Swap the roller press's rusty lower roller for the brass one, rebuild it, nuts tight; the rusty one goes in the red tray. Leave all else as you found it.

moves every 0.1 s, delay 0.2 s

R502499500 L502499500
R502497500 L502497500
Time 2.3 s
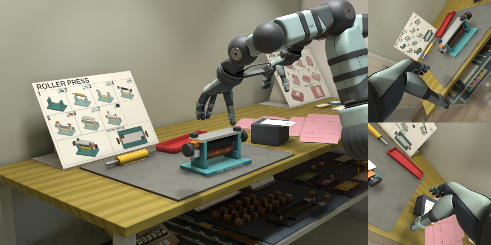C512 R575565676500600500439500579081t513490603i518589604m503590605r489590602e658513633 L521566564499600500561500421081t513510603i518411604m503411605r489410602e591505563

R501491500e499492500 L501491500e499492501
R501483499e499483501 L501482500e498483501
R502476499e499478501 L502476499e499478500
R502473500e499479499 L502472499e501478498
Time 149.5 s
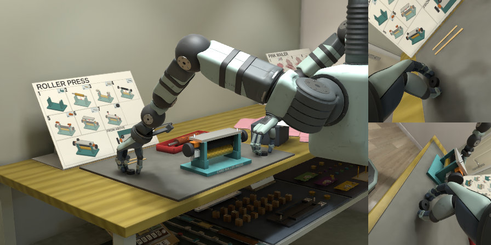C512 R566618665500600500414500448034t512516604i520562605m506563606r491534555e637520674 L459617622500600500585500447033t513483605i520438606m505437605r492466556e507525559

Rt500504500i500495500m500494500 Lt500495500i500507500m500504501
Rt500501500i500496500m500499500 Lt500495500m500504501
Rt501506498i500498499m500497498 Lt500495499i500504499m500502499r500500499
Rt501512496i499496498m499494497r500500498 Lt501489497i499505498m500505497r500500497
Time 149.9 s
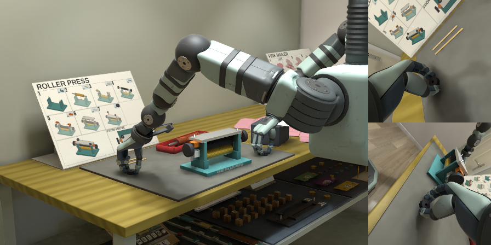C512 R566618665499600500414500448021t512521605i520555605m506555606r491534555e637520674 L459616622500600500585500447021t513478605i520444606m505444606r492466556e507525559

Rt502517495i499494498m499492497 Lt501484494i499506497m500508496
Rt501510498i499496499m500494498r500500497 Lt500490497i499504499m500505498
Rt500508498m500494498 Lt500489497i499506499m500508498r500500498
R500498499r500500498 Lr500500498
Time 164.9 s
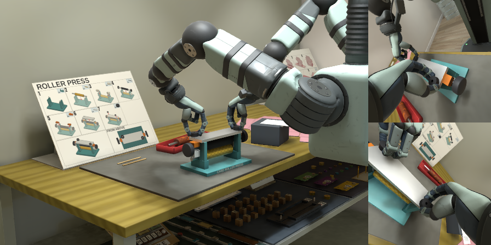C512 R541591646500600500447500585018t512524604i519555605m505554605r491536548e601494634 L506590627500600501402500478018t512475604i519444605m505444604r492465548e511519562

L504499500499510500500
hold
hold
R500500499 L501499499500500500500
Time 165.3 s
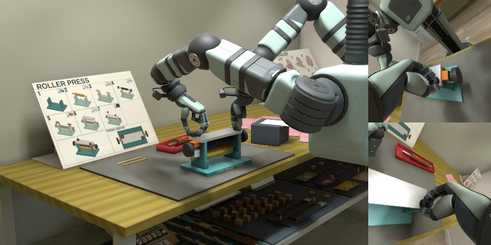C512 R541591646500600499486500599018t512524604i519555605m505554605r491536548e592498628 L507590628500600500402500520018t513475604i519444605m505444604r492464547e514525571

hold
L502499499
R500500499500501500500
L501499499500500500500
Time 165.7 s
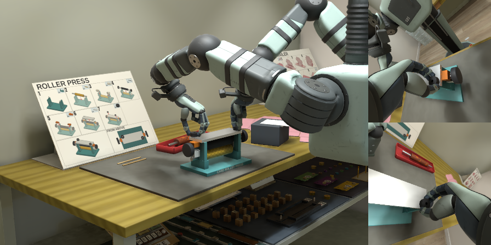C512 R541591646500600500486500599018t512524604i519555605m505554605r491536548e592498628 L506590628500600501402500521018t513475604i519444605m505444604r492464547e514526571

hold
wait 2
Rt505516495i500494498r500501499
Rt502508498i500497499m500497499 L502499499t500492498i500504499m500502500
Rt499500500i499500500m500499500r500499500 L503499499499499501500t500499500i500500501m500501500
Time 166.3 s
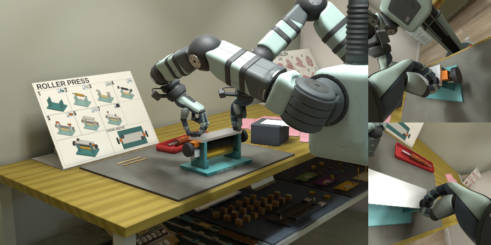C512 R541591646500600500487500599018t512524604i519555605m505554605r491536547e592498627 L506590628500600501402500521018t513475604i519444605m505444604r492464547e514526571

R500499499500491501500t500499500i499500500m500501500r500499501 L503498499499489501500t500501500i500499500m500499500
R501499499500475501500i500501500 L503498499500474500500
R501498499500460500500t501500500m500501500 L502498498500460500500t500500499i500499500m500498500
R502497499501450500500t500499500i500501500m500501500 L502497498500450500500i500498500m500498500
R502497499500446501500t500497500i500503500m500503500 L502497499500446501500t501501500i500497500m500497500
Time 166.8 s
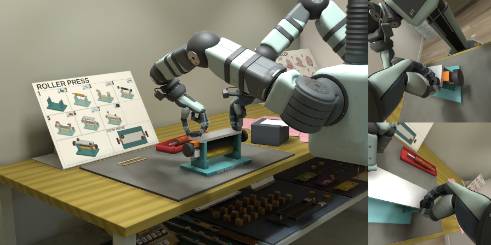C512 R541591646500600499471500596021t512522604i519556605m505555605r491535548e595496630 L507590628500600500400500503022t512478604i520443605m505443604r492464547e513522568

R502498500500447501500t500497500m500503500e545506546 L502498499500447501500m500499500
R502499501500447500500i500501500m500502499e539507534 L502499500500447500500
R501498500501447500500m500502500r500500501 L501500500500447500500t500502500r500501501
R500498499501446501500i500501500r500499504 L500500500500448501500t500502500m500499500r500501504
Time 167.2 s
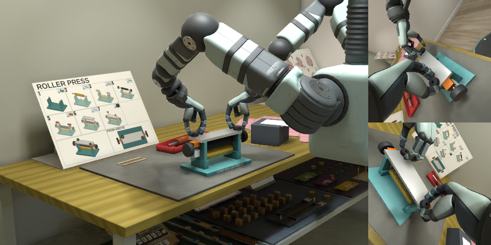C512 R541590646500600499413500549026t512520604i519559605m505558605r491535548e613495647 L507589627500600499426499433026t513479604i520440606m505441605r492464547e511511551

R501499500500445500500r500499505 L500499500500446501500r500502505e510484492
R501499501500444500500r500499505 L501499500500445501500r500501505
R500499500500444501500t500499500r500499504 L500499500500445501500
R501500500500445500500t500502500i501498500m500498500 L500499500500445501500t500498501i500503500m501501501r500500503
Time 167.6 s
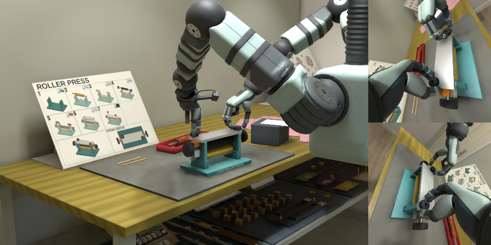C512 R541590646500600500404500472028t512519604i519560605m505560605r491535551e623502659 L507589627501600499497499400028t512481604i520440606m505440605r492466551e514504542

R501500499501445500500t500504500i501496500m500495500 L500499500501445501500t500496501i500506500m501504501
R501501499500447500500i500496500 L500499501501447501500t500495500
R501501498500452500500t500503500i500496500m500495500 L500500500500452501500t500496500i500501500m500505500
R501501498500469499500t500503500i500501500m500501500 L501501499500468501500t500496499i500502499m500501499
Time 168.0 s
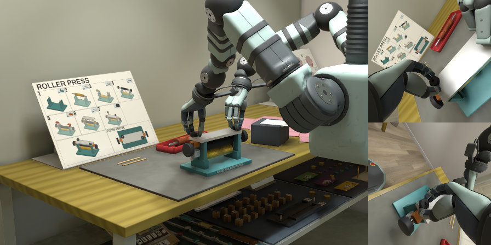C512 R541590646499600500456500410025t512520604i520558605m505558605r491534555e612507660 L507589627500600500570499429025t513479605i520442606m505441605r492466555e526497555

R502500499500503500500t500501500i500499500m500499499 L501500498500502500500t501492497i499504498m499503498r500500498
R502500498500532500500t501507498i499496499m500496498r500501499 L501500497500531500500t502489496i499506498m499505497
R502499497500548500500t501513496i499492498m500492497r500500497 L501500497500548500500t501489497r500500497e464501459
R501499498500554500500t501514496m500491497 L501500498500554499500t499488497i499507499m500506499
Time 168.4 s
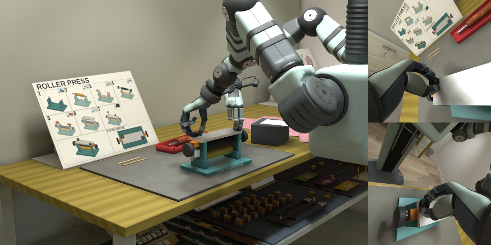C512 R541591646499600500494500400022t513523604i520557605m505557605r491534555e603510657 L507590628500600500592500461020t512476604i520445605m505443605r492466555e534498565

R500499499500555500500t502514496i499493498m499491497r500500498 L500500498500556499500t499488496i499508498m500507498r500500498
R500499499500555500500m499491497r500500498 L500500499501556499500t499487496i499508498r500500498
R500499499500555500500t502514496r500500498 L500500499501555499500r500500498
R501499500500555500500r500500498e501484485 L500500499501556499500r500500498
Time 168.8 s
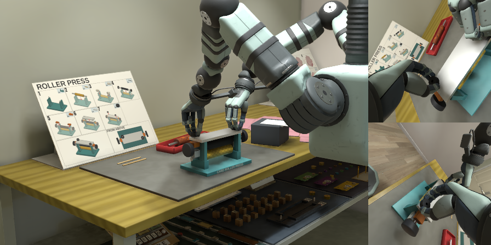C512 R541591646500600500426500433018t512525604i520554605m505556605r491534552e619505661 L507590627500600499541499409018t514474604i519445605m505443605r492466552e520500547

R501499500500554500500r500501498 L500500500501555499500
R501500500500553500500e474483470 L500499500501553500500r500499498
R501500500500552500500r500501498 L500499500500552500500
R501500500500551500500 L501499501500551500500
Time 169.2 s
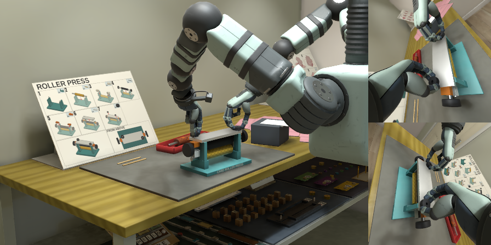C512 R541591646500600500400500507017t513525604i520555605m505556605r491534550e620498654 L507590627500600500461500408017t513475604i519446605m505444605r492466549e511508544

R501500500500552500500 L501499501500552500500
R501500500500554500500t500510497i499495499m500493498r500501499 L501499501500553500500t498490497i500505499m500504499r500499499
R501501500500550501500t500504499i500498499m500498499r500501500 L502499501500548500500t499497499i500502499m500502499r500499500
R502500500500539501500t500499500i500501500m500501500r500500501 L502499501500538500500t500501500i499500500m500500499r500500501
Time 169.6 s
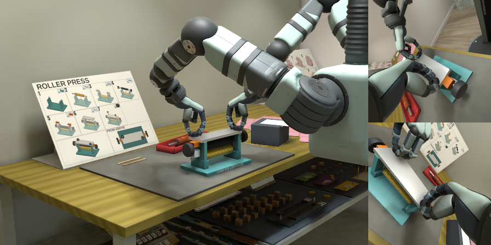C512 R541590645500600500434500575017t513525604i520555605m505556605r491535548e604492635 L507590627500600500407500462017t514475604i519446605m505444605r492465548e511516558

R502499500500508500500r500499501 L502498501500507500500i499499500m500499500r500501501
R502499500500476500500i500501500m500501500e515495518 L503498500499475501500t500501500i500499500r500501500
R503498500500456500500t500499500i500501500m500501500 L503497499500456501500m500499500
R503497500500448500500t500497500i500503500m500503500 L503497499500448501500t500503500i500498500m500497500
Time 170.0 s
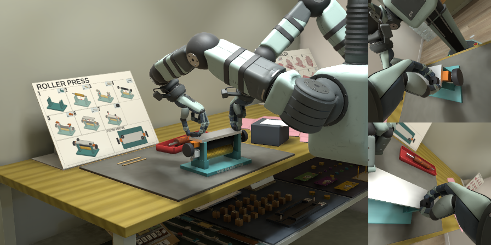C512 R541590646500600500476500597021t513523604i520556605m505557605r491535548e595495624 L506590627500600500400500509021t514476604i519444605m505443605r492465548e513524569

R502498500500447501500i500503500 L502498500500447500500t500503500i500497500e493478460
R501499500500448501500e541508546 L502499500500449500500m500499500
R501499501500449500500t500499500r500500501 L501500500500449500500t500502500r500500503
R501498500500447500500t499498500r500499504 L501499499500448501500t499502500i500499500r500501505
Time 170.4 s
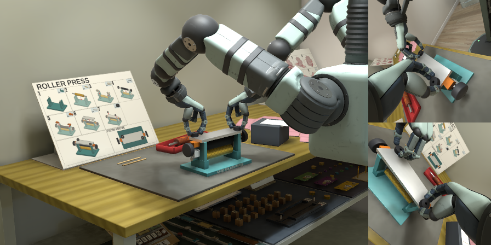C512 R541590645500600500418500558026t514521604i520559605m505560605r491535548e610492641 L507589627500600500420500441026t514479604i520442605m505440605r492465548e510513553

R501499500500446501500r500499505 L501499499500447501500m501500500
R501499501500445501500r500499505 L501499500500446501500m501499500r500500504
R500499501501445500500 L501499501500446501500r500500503e519484513
R500499500501444500500r500500502 L500499500500444501500i500501500m500500501
